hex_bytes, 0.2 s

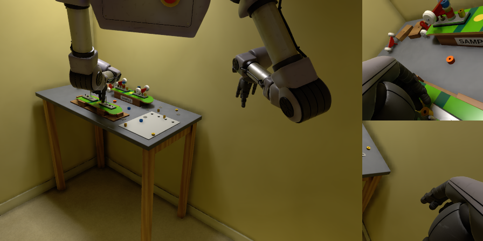R 286 342 979, 0 100 0, 9 0 100, 96, tips 15 -12 123, 26 105 124, 5 106 125, -16 106 122, -40 102 103. L -385 500 1259, 0 100 0, 41 0 -91, 15, tips 16 -32 124, 22 -62 125, 5 -62 125, -11 -40 66, -27 -37 59. Base. Camera 1348, 4 43 90, 100 -8 0

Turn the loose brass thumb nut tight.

800800800800800800000800800800800800800800800800800800800800800800800800800800800800EBE8007DA800802828800800831800800800800800800800800800800
